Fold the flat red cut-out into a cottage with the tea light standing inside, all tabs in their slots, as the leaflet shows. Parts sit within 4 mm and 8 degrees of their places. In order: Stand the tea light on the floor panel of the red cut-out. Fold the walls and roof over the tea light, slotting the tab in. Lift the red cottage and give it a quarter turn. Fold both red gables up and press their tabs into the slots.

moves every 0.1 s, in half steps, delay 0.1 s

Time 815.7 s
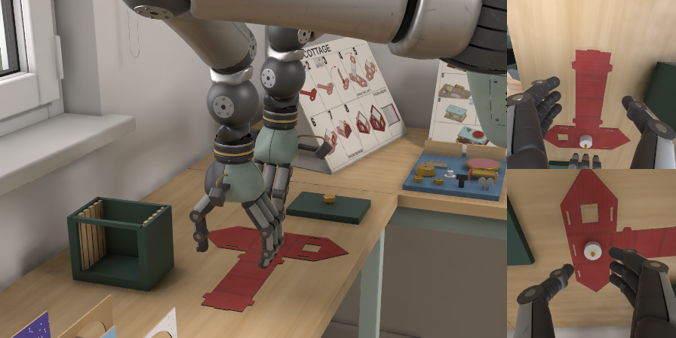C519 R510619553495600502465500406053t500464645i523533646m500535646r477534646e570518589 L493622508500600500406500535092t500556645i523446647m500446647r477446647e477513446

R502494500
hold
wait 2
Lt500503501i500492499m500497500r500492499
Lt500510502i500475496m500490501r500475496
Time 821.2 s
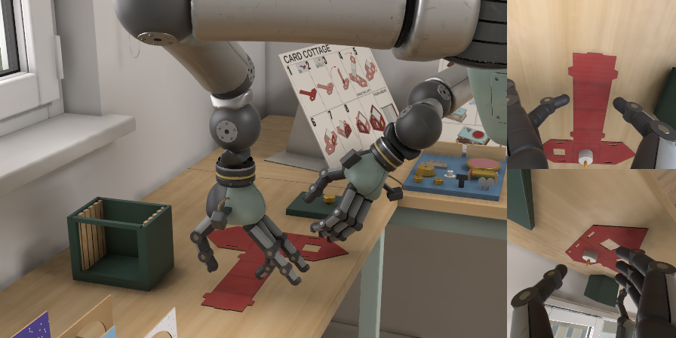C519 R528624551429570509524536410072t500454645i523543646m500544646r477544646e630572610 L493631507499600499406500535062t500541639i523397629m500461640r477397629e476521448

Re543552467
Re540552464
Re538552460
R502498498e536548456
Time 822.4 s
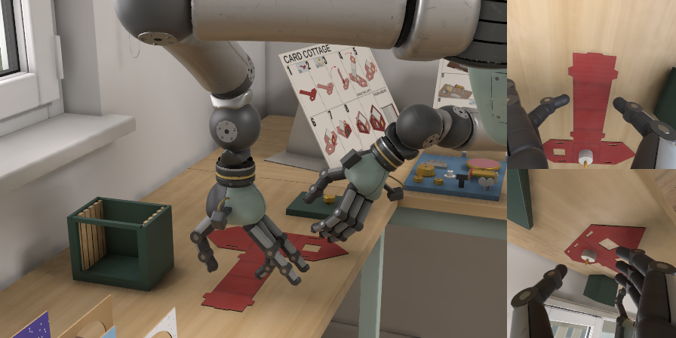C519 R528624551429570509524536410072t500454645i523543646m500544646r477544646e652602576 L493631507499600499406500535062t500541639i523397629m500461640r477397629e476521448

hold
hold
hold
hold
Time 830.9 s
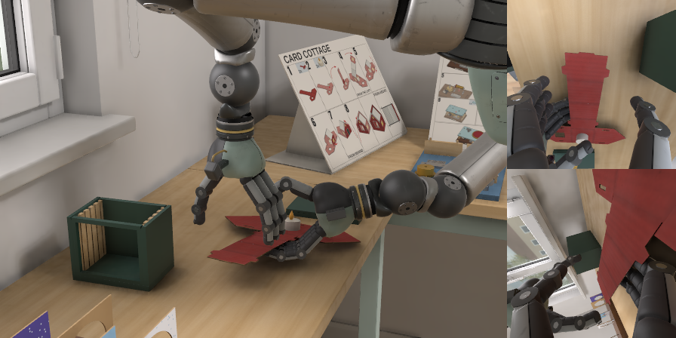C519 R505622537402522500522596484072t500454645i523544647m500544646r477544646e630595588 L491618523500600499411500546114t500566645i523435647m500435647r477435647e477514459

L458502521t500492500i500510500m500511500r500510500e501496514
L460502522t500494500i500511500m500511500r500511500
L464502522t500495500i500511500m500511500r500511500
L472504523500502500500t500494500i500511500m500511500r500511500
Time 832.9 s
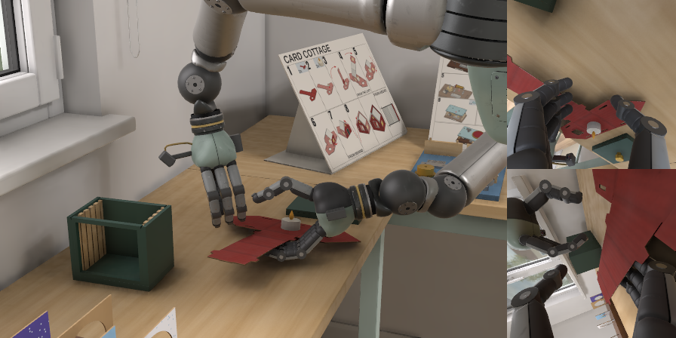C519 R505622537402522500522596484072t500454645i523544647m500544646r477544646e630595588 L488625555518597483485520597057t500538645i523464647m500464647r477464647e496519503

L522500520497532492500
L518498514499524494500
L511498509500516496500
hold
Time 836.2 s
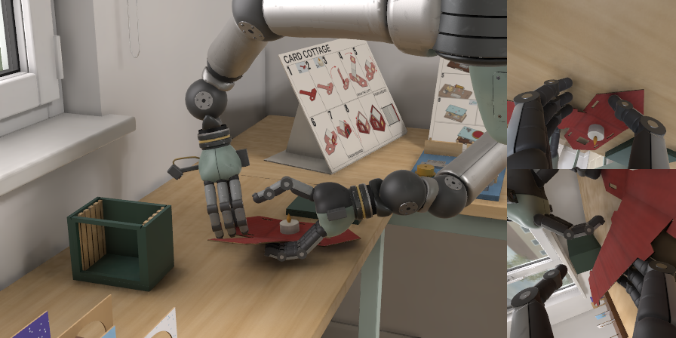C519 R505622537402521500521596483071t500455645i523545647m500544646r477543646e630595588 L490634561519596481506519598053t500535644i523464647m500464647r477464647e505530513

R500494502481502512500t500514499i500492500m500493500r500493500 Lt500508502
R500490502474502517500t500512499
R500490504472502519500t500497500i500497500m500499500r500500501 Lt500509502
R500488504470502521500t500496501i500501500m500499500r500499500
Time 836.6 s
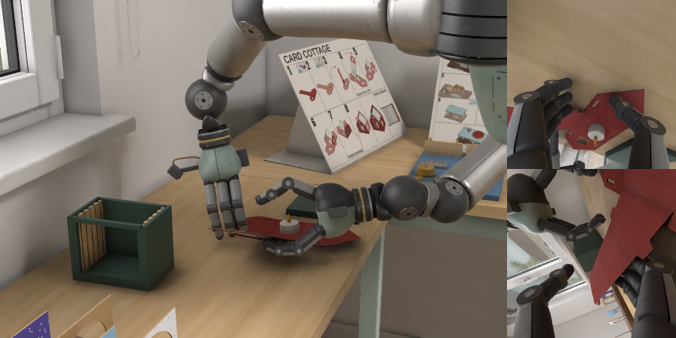C519 R505621538401511498511594468053t500467644i523539647m500537646r477537646e633597586 L490634561519596481506519598054t500535644i523464647m500464647r477464647e505530513

R500488502470502521500i500497500m500499500r500499500 Lt500510502
R500484502472502519500t500501500i500499500 Lt500510501
R500482498475500515500t500501500m500500501r500500501
R500480496477500512500t500504500i500499500m500498500r500498500 Lt500511501
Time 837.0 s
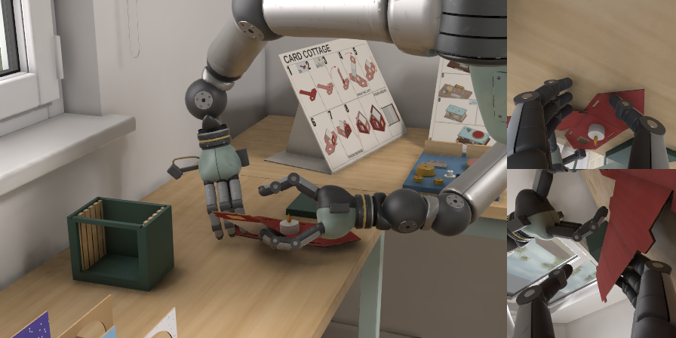C519 R506617538400496499497585448057t500463645i523539647m500537646r477537646e635599583 L490634561519596481506519598054t500536645i523464647m500464647r477464647e505530513

R500478498477502512500t500509498i500496499m500495499r500495499
R502476498477502514500t500510498i500495499m500494499 Lt500511501
R502474498477502514500t500515497i500491499m500491499r500491499 Lt500512501
R502474500477504514500t500512498i500492499m500492499r500492499
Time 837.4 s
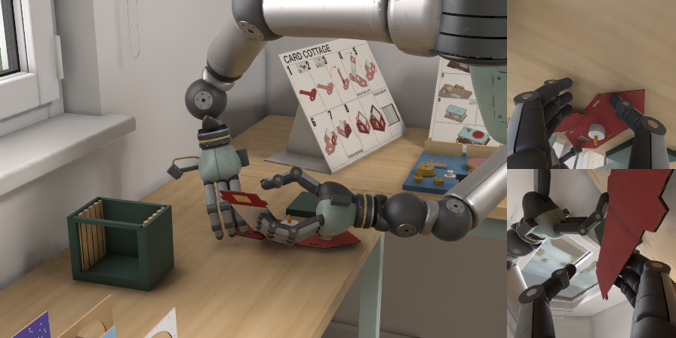C519 R506612538401486501489574434045t500471643i523535646m500533646r477533646e635602579 L490634560519596481506519598054t500536645i523464647m500464647r477464647e505530513

R502474502477504514500t500512498i500491499m500491499r500491499e496508484 Lt500512501
R504472504477504512500i500493499m500492499r500493499 Lt500512501
R505472506477504512500t500508498i500493499m500492499r500493499 Lt500512501
R507470507477504514500t500506499i500494500m500494500r500494500 Lt500513501
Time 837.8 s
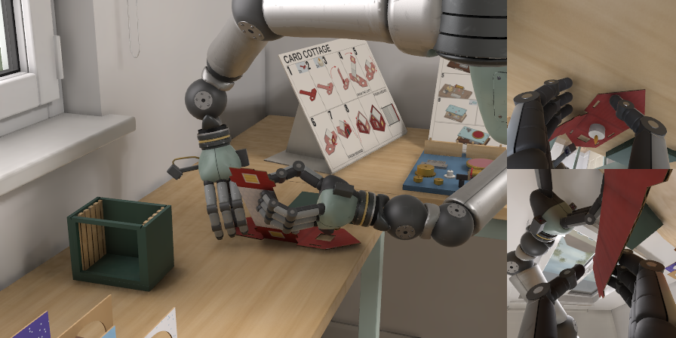C519 R507606539403477507480560422023t500483641i523526645m500524645r477523645e635604575 L490634560519596481506519598055t500536645i523464647m500464647r477464647e505530513

R507472509477506514500t500507499i500494500m500494500r500494500
R507472509478508516500t500504500
R509476511478510516500t500505499i500495499m500494499r500495499 Lt500513501
R509482513478512516500t500492505i500503502m500502502r500503502
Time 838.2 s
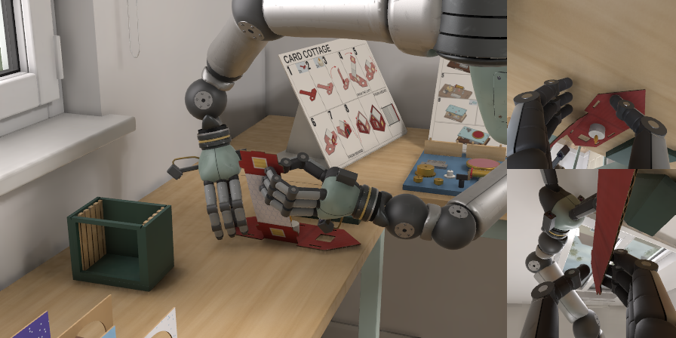C519 R508599541407467516470543415010t500489641i523519645m500517645r477517645e636606568 L490634560519596481506519598055t500537645i523464647m500464647r477464647e505530513

R509488513477512514500t500495505i500500502m500500502r500501502
R509492513479512514500t500497504i500498502m500498502r500499502 Lt500513501
R507496509483510512500t500502501m500495500
R503498506491506507500t500504500i500495500m500494500r500495500
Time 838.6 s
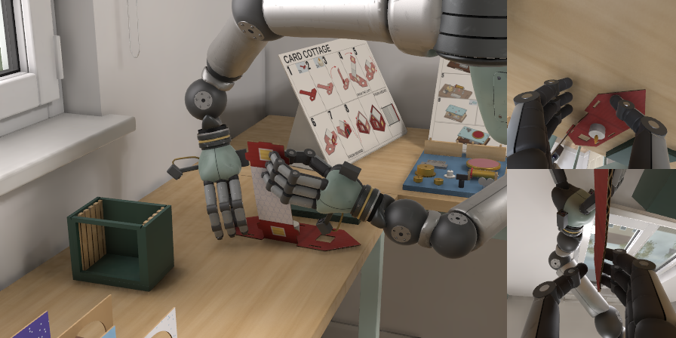C519 R511597544413461530459524412013t500485645i523519647m500517647r477517647e635609559 L490634560519596481506519598055t500537644i523464647m500464647r477464647e505530513

R500500500496502502500t500505500i500494500m500494500r500495500
R500500496t500505500i500494500m500494500r500495500
Rt500505500i500494500m500494500r500495500
R498500498t500505500i500494500m500494500r500495500
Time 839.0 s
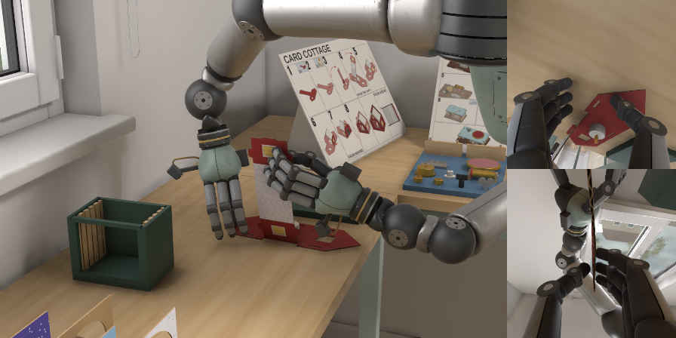C519 R511597544414460533457521412002t500490645i523512647m500510647r477511647e635610558 L490634560519596481506519598055t500537644i523464647m500464647r477464647e505530513

Ri500494500m500498500r500495500
Rt500501500i500498500m500497499r500497500
Rt500507496i500496498m500494497r500497498 Lt500512502
Rt500513493i500493496m500491496r500495497
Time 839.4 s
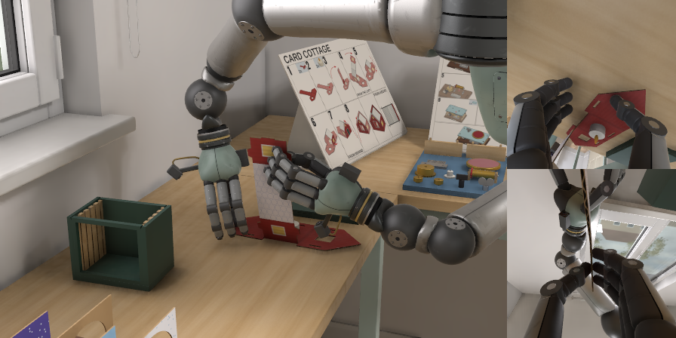C519 R511597544414460533457521412000t500491646i523509648m500508648r477508647e635610558 L490634560519596481506519598056t500537644i523464647m500464647r477464647e505530513

Rt500518490i500491495m500489495r500493496
hold
Lt500512501
Rt500516492
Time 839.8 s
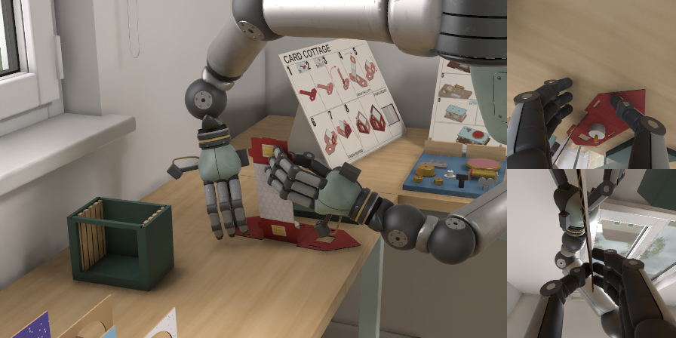C519 R511597544414460533457521412000t500493644i523508646m500507647r477506646e635610558 L490634560519596481506519598055t500537645i523464647m500464647r477464647e505530513

hold
R498502500
hold
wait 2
R503500510494502503500
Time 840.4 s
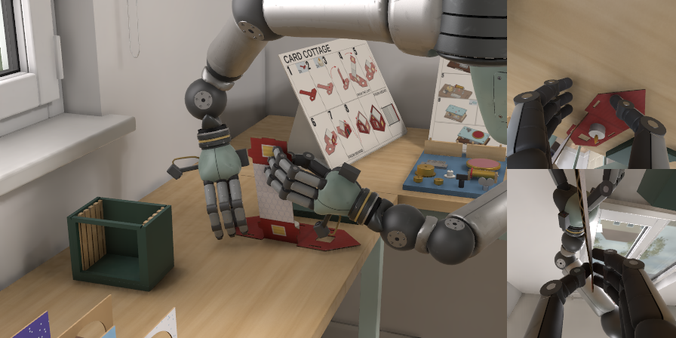C519 R510597544414460532457521412000t500493644i523508646m500507647r477506646e634610558 L490634560519596481506519598055t500537645i523464647m500464647r477464647e505530513

R508498517488502505500
R513498529481500508500 Lt500512500
R518498540473500513500
R523500544469500515500
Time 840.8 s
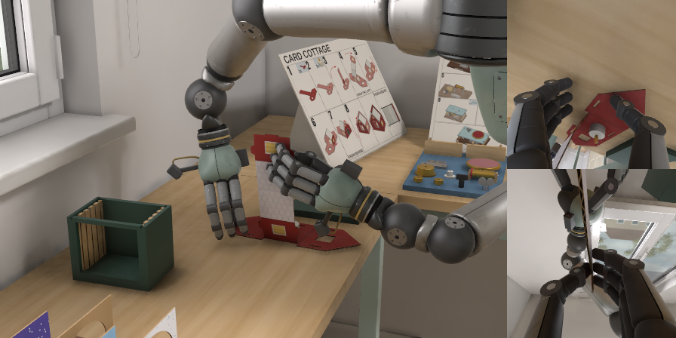C519 R513596549417459537456509411000t500493644i523509646m500507647r477506646e637610557 L490634560519596481506519598056t500537645i523464647m500464647r477464647e505530513

R523502546467500515500 Lt500511501
R521506544467502515500e514502495
R521510542467502515500
R518512540467500515500
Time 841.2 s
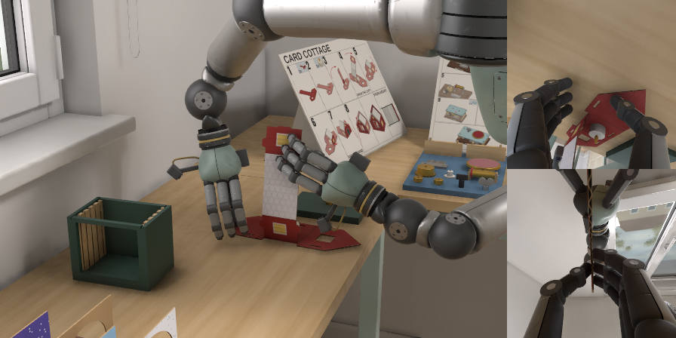C519 R518597559421460547457482412000t500493644i523509646m500507647r477506646e640611555 L490634560519596481506519598056t500537644i523464647m500464647r477464647e505530513

R518514536467500515500
R515516533467502515500
R515518529467502515500
R513520525467502515500
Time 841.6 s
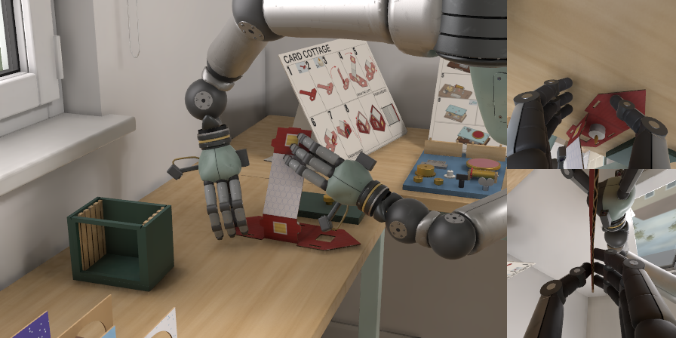C519 R521600567426463557461455420000t500493644i523509646m500507647r477506646e643611551 L490634560519596481506519598056t500537644i523464647m500464647r477464647e505530513

R513520525467500515500
R510520523469500515500 L504512496496494500500t500510502
R510522523469500515500 L506512495496488500500
R510524521467502515500 L510512495496480500500
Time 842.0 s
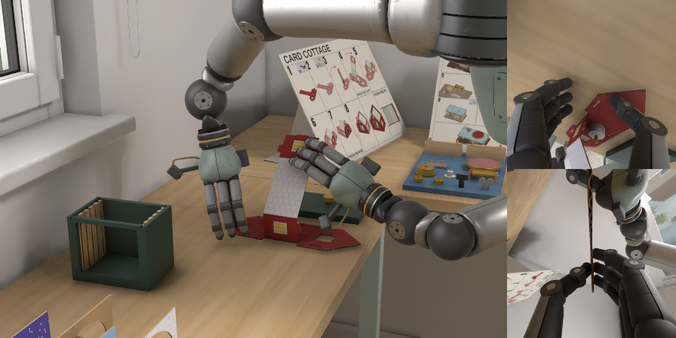C519 R524605572430469565468433433000t500493644i523509646m500507647r477506646e644612546 L490634560520596481503519598055t500536644i523464647m500464647r477464647e505530512

R510524517467502515500 L511512493496472500500
R508526515467500515500 L513512493496466498500
R508526515467500513500m500489495r500495498e503500488 L513512493496464498500
R507524513469500513500e501500490 L514512495496466498500
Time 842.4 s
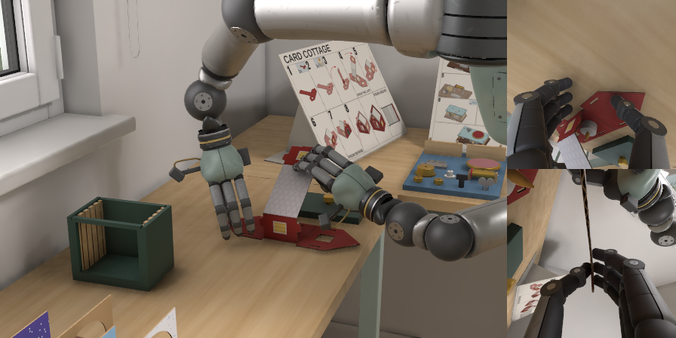C519 R526611577433478571477415452000t500493644i523509646m500507647r477506646e645612541 L492634561523596486482518597057t500538645i523464647m500464647r477464647e500530507

R507522511471500513500 L512512495496468498500t500508501
R505518508479500510500 L510512495496476498500
R503512506486500505500 L507512493494484499500t500506501
R500506502494500503500 L505512493494490499500
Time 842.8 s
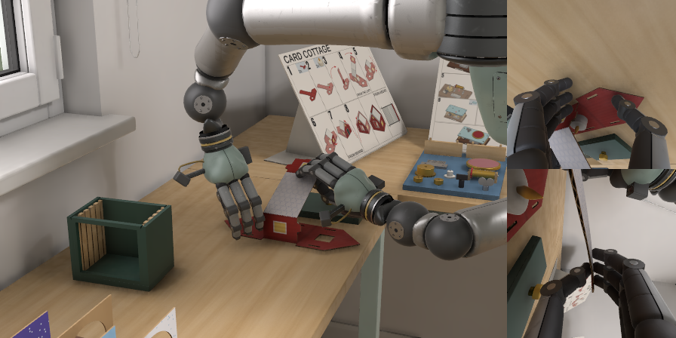C519 R528615579435486575485406469000t500493644i523509646m500508647r477507646e646612539 L494634561526596491463518591058t500540645i523464647m500464647r477464647e496531503

hold
Lt500504500
L503512492496500498500
Lt500503500
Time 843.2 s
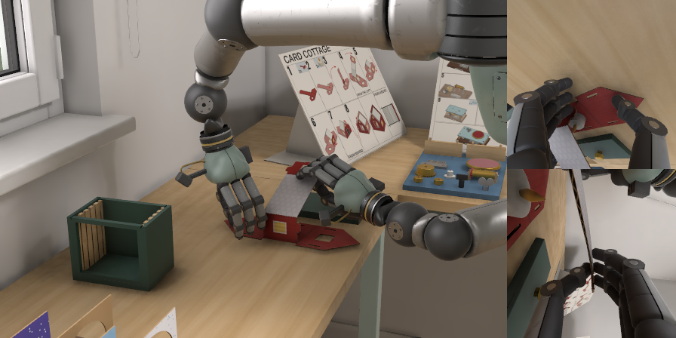C519 R528616579435486575486405471000t500493644i523509646m500508647r477507646e646612539 L494634561526596492460519590058t500540645i523464647m500464647r477464647e496532503

hold
Lt500502501
hold
Lt500501501
R502498498
Lt500501501
L503512492t500501501
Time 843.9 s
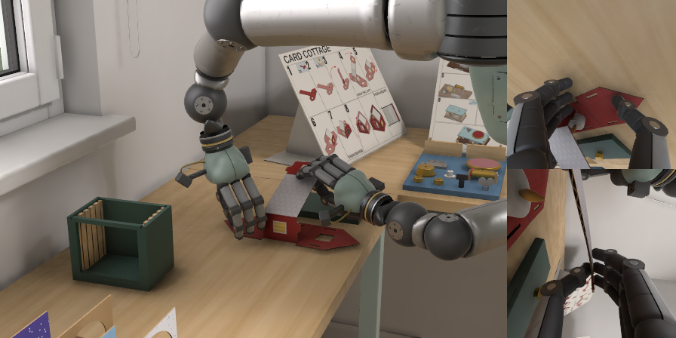C519 R528616579435486575486405471000t500493644i523509646m500508647r477507646e646612539 L494634561526596492461518590058t500539645i523464647m500464647r477464647e496531503

Lt500500501
hold
R500500498496500500500 Lt500500501
R500500498492500503500
R500500498487500507500 L505512489494498499500
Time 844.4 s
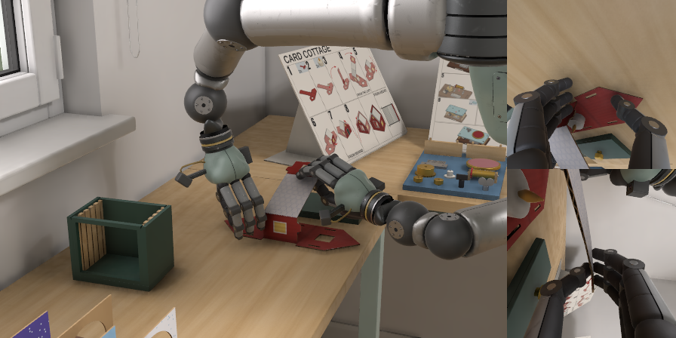C519 R528616579435488575487404473000t500493644i523509646m500508647r477507646e646612538 L494634561526596492461518590057t500538645i523464647m500464647r477464647e496532503

R500498498477500512500 L505512489494496499500t500500501
R500498498471500515500 L505512489496496498500
R500502498469500515500i500492497m500488494 L505512489496496496500
R502504498467500515500 L505512491494496497500
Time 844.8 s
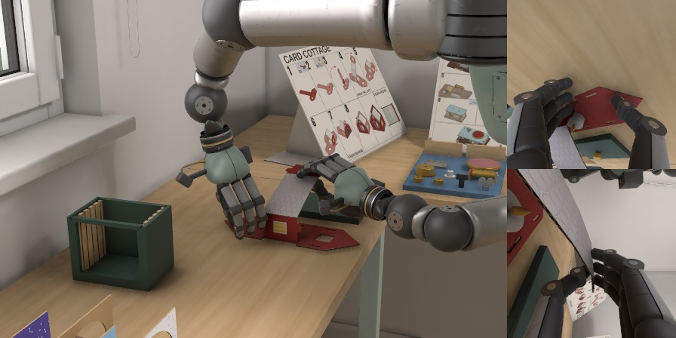C519 R528616579436496577498400493000t500494644i523507646m500508647r477507646e646612535 L494634561526596493459518589057t500539645i523464647m500464647r477464647e495532502

R502506498467500515500 L505512491494496499500
R500508498468500517500 Lt500499501
R500512498467500515500
R500512498467500515500e502500496 Lt500499500r500501500
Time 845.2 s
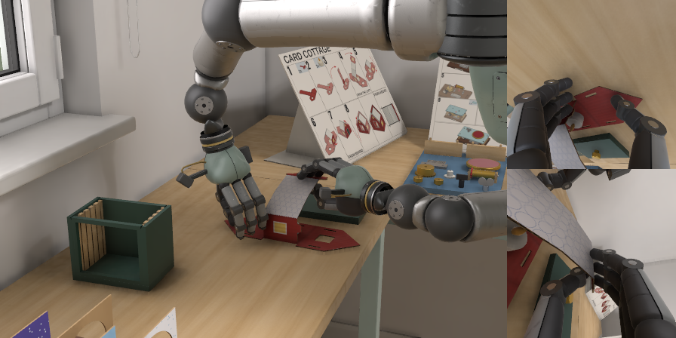C519 R528618579436507577510402518000t500494644i523507646m500508647r477507646e647612531 L494634562526596493457518589057t500538645i523464647m500464647r477463647e495532502

R500510498467500515500
R498510496469500515500
R497512494469500515500
R497512494467500515500 Lr500502500
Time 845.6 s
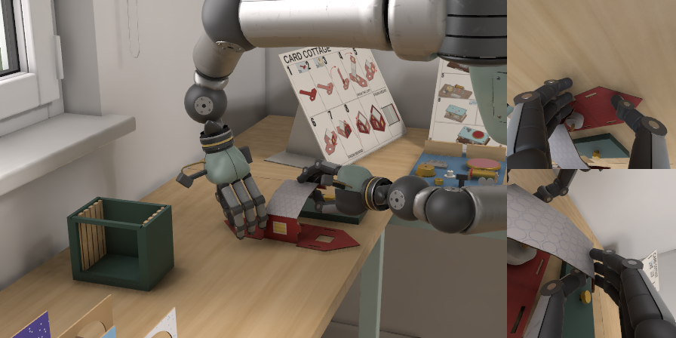C519 R528621579435517574522411540000t500494644i523506646m500508647r477507646e648611529 L494634562526596493458518589057t500538645i523464647m500464647r477463647e495532502

R497510492468500517500t500515492i500495498m500486494
R497508490468500517500 Lt500498501r500503500
R497508490467500515500 Lr500503499
R495508490467500515500
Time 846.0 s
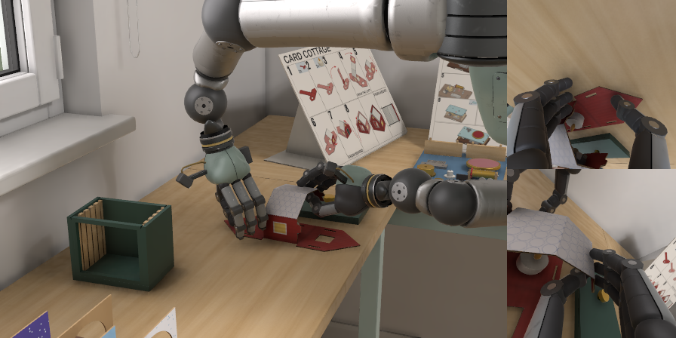C519 R527624577432527568533428561000t500494644i523507646m500508647r477507646e650611527 L494634562526596493458518589057t500538645i523464647m500464647r477463647e495532502

R495508488467500515500
R495508488467500515500 Lr500503500
R495506488469500515500e509500507
R497506488469500515500
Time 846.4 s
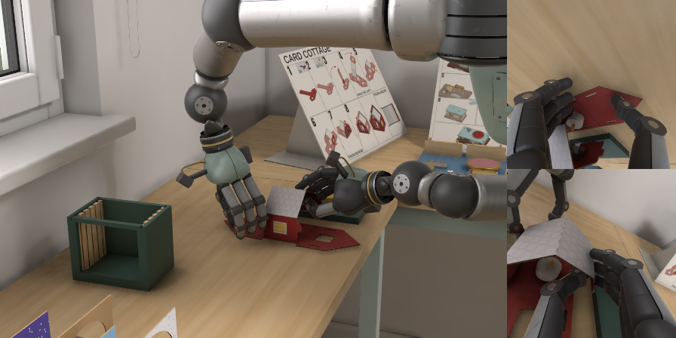C519 R525626574428534561540449576000t500494644i523507646m500508647r477507646e652611527 L494634562526596493458518589057t500538645i523464647m500464647r477464646e495532502

R497504490468500517500 Lt500498500
R497500494468500517500
R498498496467498515500
R500498496467498515500
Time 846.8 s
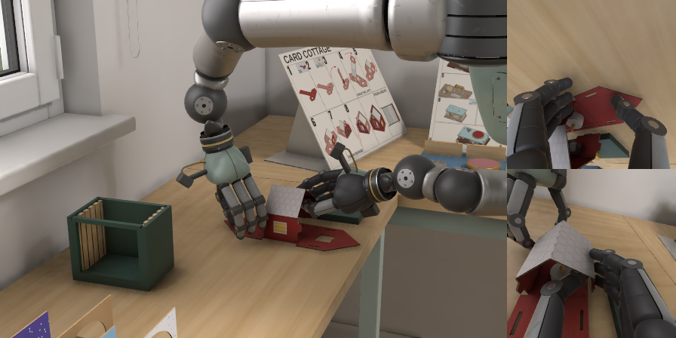C519 R524626573423539551545475586000t500494644i523506646m500508647r477507646e655610528 L494634562526596493457518589057t500538645i523464647m500464647r477464647e495532502

R500498496469500515500
R500498498475500513500
R500496498483500510500 Lt500498501
R500498500490500505500
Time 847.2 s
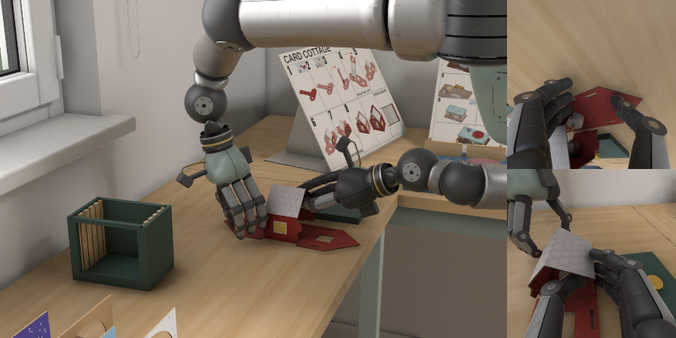C519 R524626572419540544546496589000t500494644i523506646m500508647r477507646e658610530 L494634562526596493457518589056t500538645i523464647m500464647r477464647e495532502

R500500498496500502500
hold
hold
R500498500 Lt500497500
R500500500502500500500
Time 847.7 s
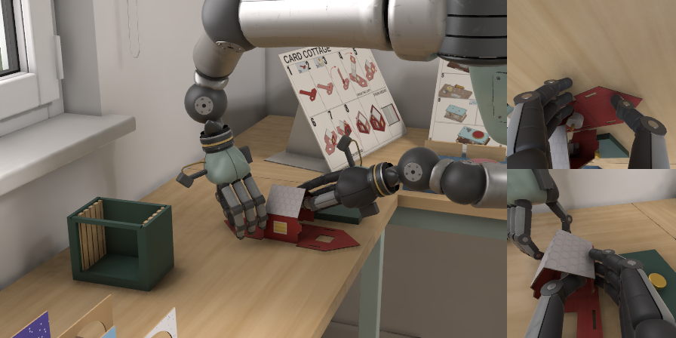C519 R524626572419540543546498589000t500494644i523506646m500508647r477507646e658610530 L494634562526596493457518589056t500538645i523464647m500464647r477464647e495532502

R500502498504500498500
R500504496508500495500i500497499
R498506496512500495500
R497508494512500495500
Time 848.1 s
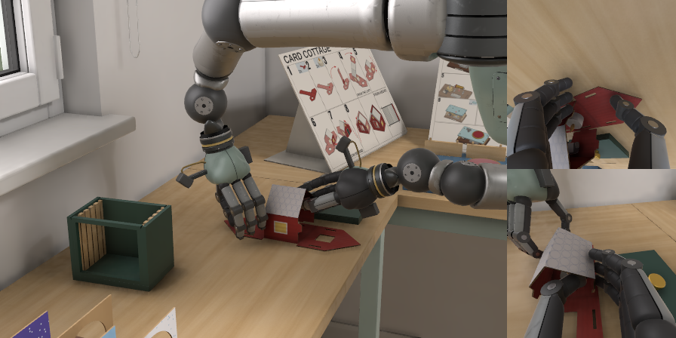C519 R524627572420540545546493588000t500494644i523506646m500508647r477507646e657610529 L494634562526596493457518589056t500537645i523464647m500464647r477464647e495532502

R500506496510500497500 Lt500499501r500501500
R500504498506500497500
hold
hold
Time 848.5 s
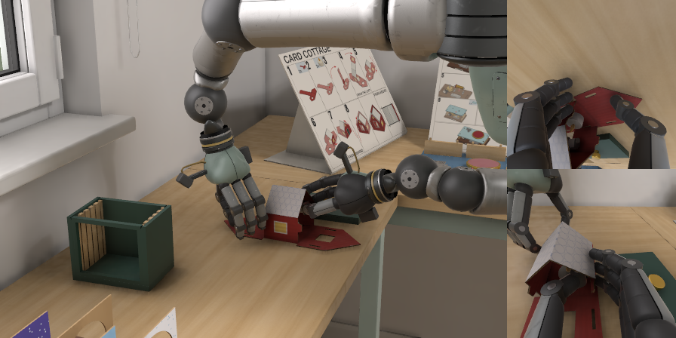C519 R524628571421539547546487588000t500494644i523506646m500508647r477506646e656610528 L494634562526596493457518589056t500537645i523464647m500464647r477464647e495532502

R500500498502500500500
hold
R500498498504500498500 Lt500499500
R500498500506498497500
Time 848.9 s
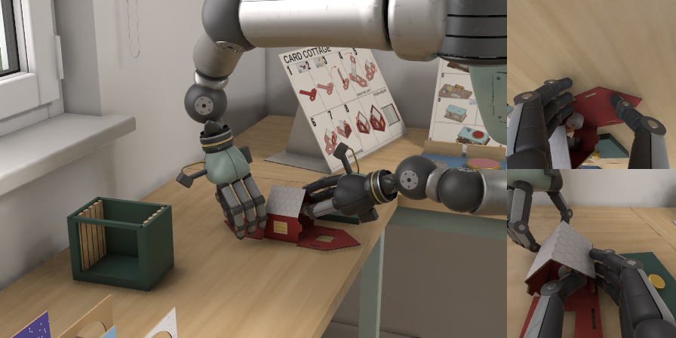C519 R524628571421539548546486588000t500494644i523506646m500508647r477506646e656610528 L494634562526596493457518589056t500537645i523464647m500464647r477464647e495532502

R500498500504498498500 Lr500501500
R502500500504500498500m500485493
L505512489496496498500
R500500498
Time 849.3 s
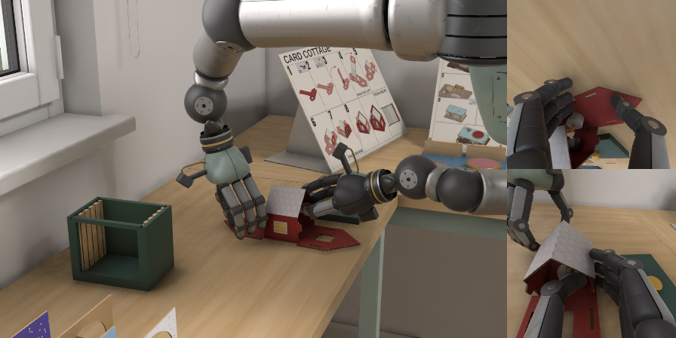C519 R524628572422539549545482587000t500494644i523506646m500508647r477506646e656610528 L494634562526596493457518588056t500537645i523464647m500464647r477464647e495532502

hold
L505510491494500497500t500499501r500500499
hold
hold
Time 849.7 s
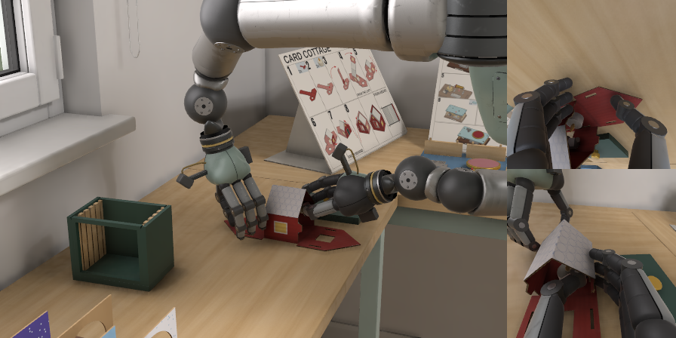C519 R524628572422539549545482587000t500494644i523506646m500508647r477506646e656610528 L494634562527596493457518588056t500538645i523464647m500464647r477464646e495532502

L505512489
Lr500501501
hold
R500502500
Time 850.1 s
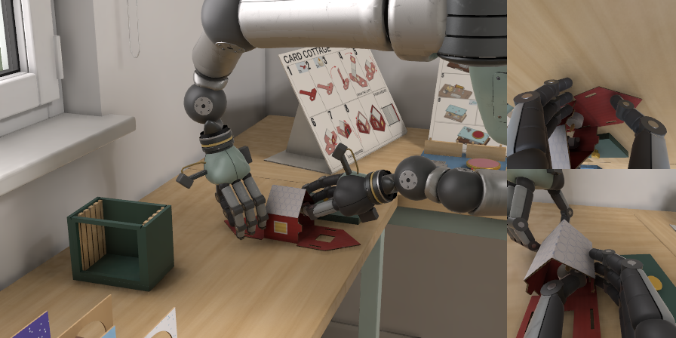C519 R524628572422539549545482587000t500494644i523506646m500508647r477506646e656610528 L494634562526596493457518588056t500538645i523464647m500464647r477464647e495532502

R500504500
R502504500
R500506500
R500506500
